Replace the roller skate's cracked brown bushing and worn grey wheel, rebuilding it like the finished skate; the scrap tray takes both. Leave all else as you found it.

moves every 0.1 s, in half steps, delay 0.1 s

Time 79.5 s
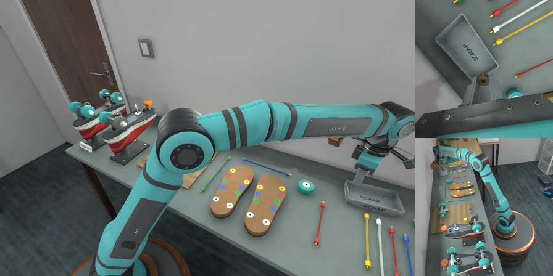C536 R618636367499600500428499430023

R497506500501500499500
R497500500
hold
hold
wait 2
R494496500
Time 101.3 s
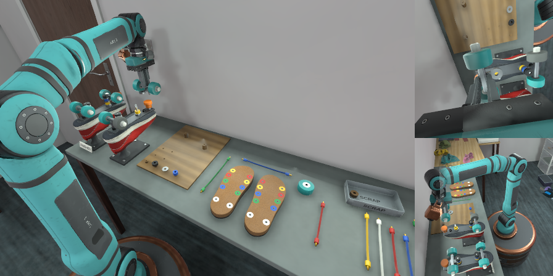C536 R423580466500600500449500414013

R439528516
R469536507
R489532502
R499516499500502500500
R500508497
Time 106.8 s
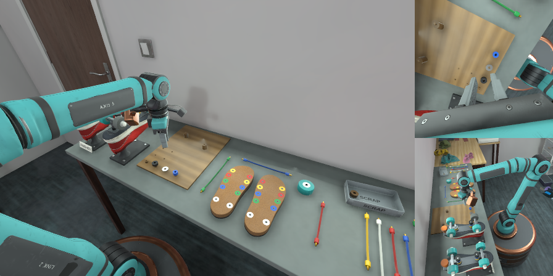C536 R454622405499600500513500401030

R535598440499476499500
R524590461499484499500
R511570479
R506548492
R500528497
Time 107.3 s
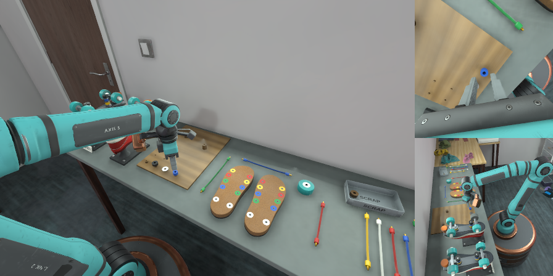C536 R459640397500600500525500403030

R500514497
hold
hold
hold
R499508499
R499518499
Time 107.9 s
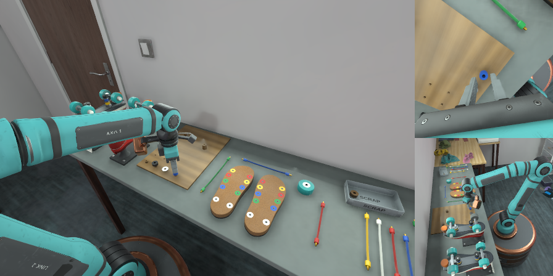C536 R459642397500600500525500403030

R499532499
R499536499
R499528499
R499516499
hold
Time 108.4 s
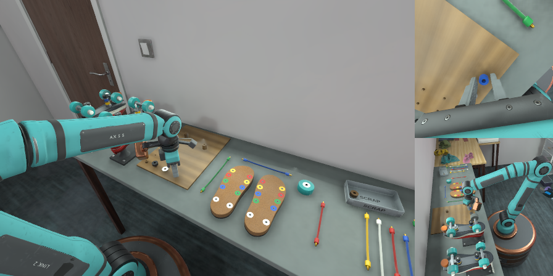C536 R459648397500600499525499403030

R499500499500500500470
hold
hold
R501498499
hold
hold
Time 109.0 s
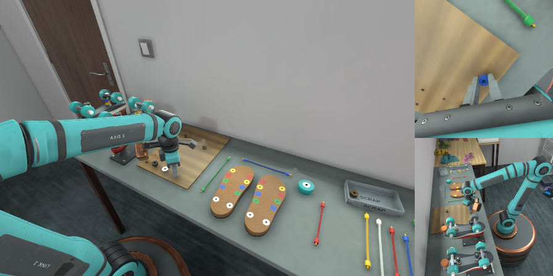C536 R459648397500600499525499403020

R499498499
R499494499
R499476499
R497450500
R491420508501496499500
R482398519500492500500
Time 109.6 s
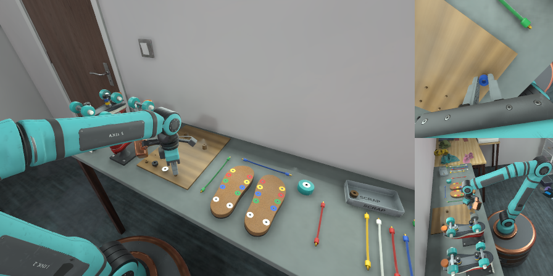C536 R459642398500600500525500403020

R472388537500482500500
R461386552500474500500
R449390566501468501500
R443396574501468501500
R438402580501466501500
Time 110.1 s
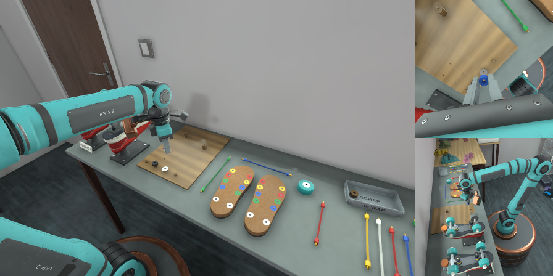C536 R451620408500600500541500409020

R435408585500466500500
R432412588500466500500
R431416591501466501500
R430420592500466503500
R429424594500466503500
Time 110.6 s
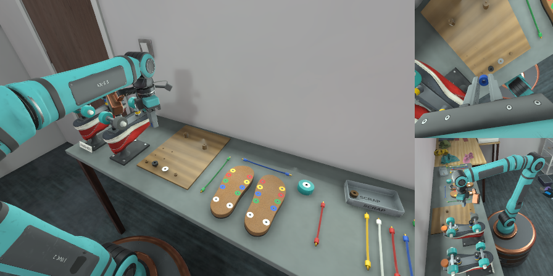C536 R438602426500600500561499421020

R426428596500466500500
R426432599500466500500
R423436602501464501500
R423444602501466501500
R423458602501468501500
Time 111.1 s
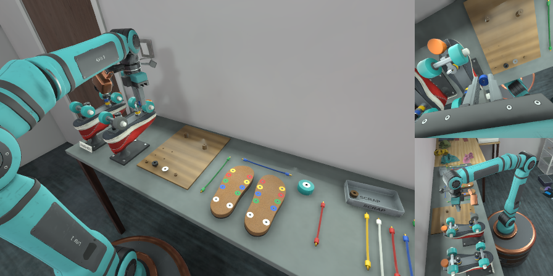C536 R423588447500600499579499438020

R427476595501474501500
R442502576501482501500
R460526551
R479534525500496500500
R491532508
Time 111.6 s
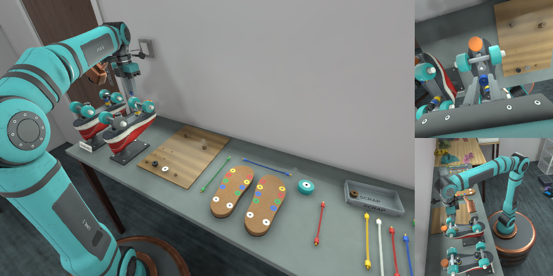C536 R412589461500600500586500448020

hold
R500508497
hold
hold
hold
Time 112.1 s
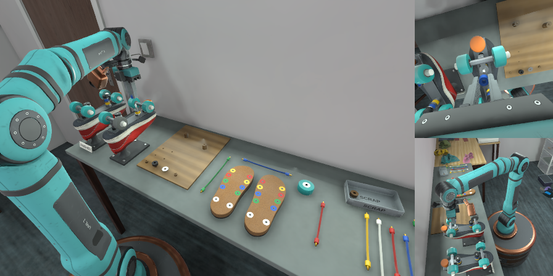C536 R412591462500600499586499449020

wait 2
R501508499
R501520499
R501532499
R502536496
R500532497
R500528497
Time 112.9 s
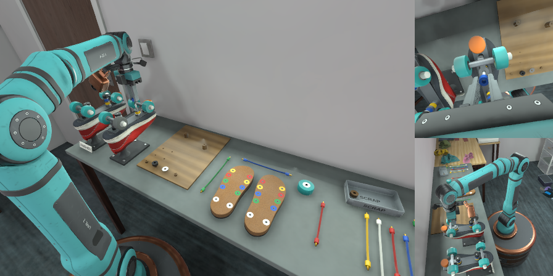C536 R412597462500600499586499449020

R500528497
R500532497
R500536497
R500534497
R500522497
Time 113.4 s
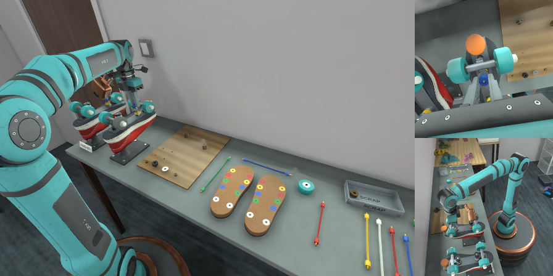C536 R412604462500600499586499449020

hold
hold
hold
R501498499501500501510
hold
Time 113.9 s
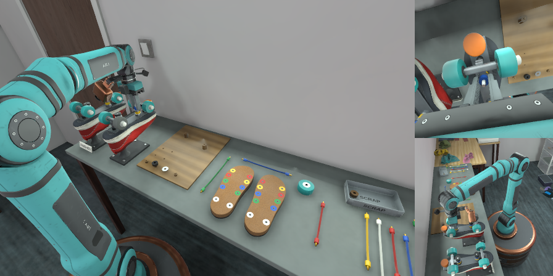C536 R412606462500600499586499449021

hold
hold
R499494499
R499480499
R499460499
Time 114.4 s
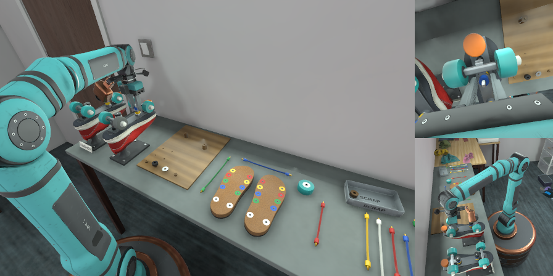C536 R412605462500600500586500449030

R500436497
R503422492
R518434470500502500500
R536462442500504500500
R554502411500508500500
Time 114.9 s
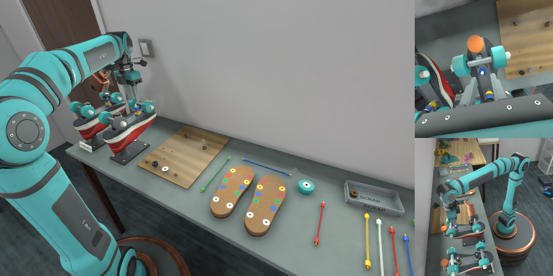C536 R414593458500600500585500448030

R565534393500510500504
R569556387499512499500
R569566389499514499500
R568572391499514499500
R565576393501516499500
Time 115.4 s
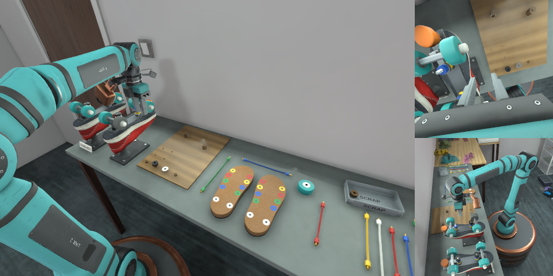C536 R427604437500600500581500441034

R565582393500516500500
R562586396500514500500
R560590400499514499500
R559594405499514499500
R556600410500514497500
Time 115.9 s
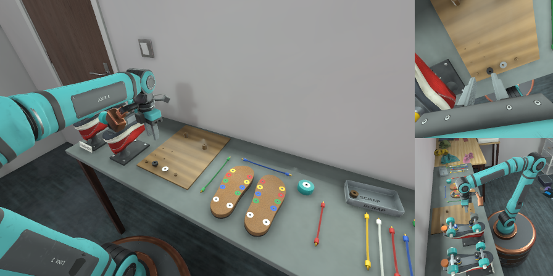C536 R440622416499600500574501433034

R548604420499512499500
R536598439499510499500
R523586460
R512564481
R505542490
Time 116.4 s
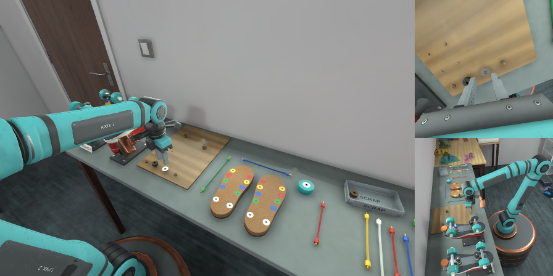C536 R448641405500600500570500428034

R502522496
hold
hold
hold
R499508499
R499516499
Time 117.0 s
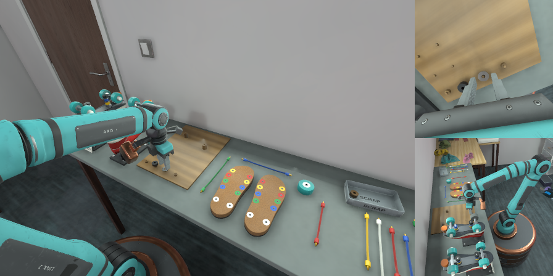C536 R448644404500600499570500428034

R499528499
R499532499
R499524499
R499512499
hold
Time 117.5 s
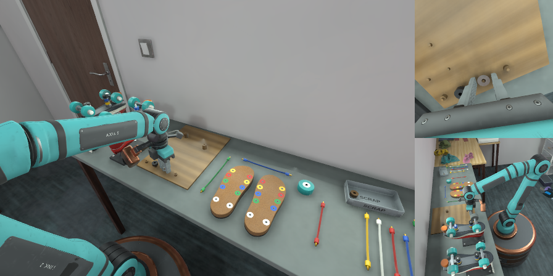C536 R448650404500600499570500428034

R499500499500500500466
R499498499
hold
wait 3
R500476497
R499452499
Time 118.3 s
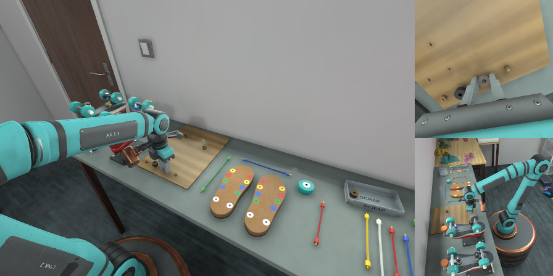C536 R448650404500600499570500428026

R493420510
R482402525501496499500
R471394546500494500500
R462394559500490500500
R455396572501488501500
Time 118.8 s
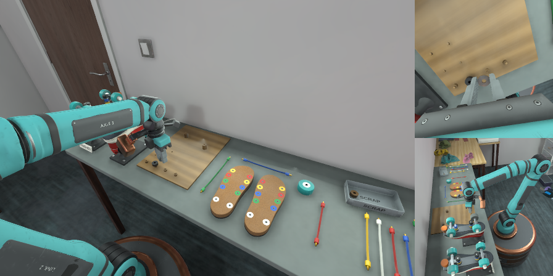C536 R445633409500600500571499430026

R449400577501488501500
R446404583501486501500
R444408584500486500500
R443412588500486500500
R443414588501488501500
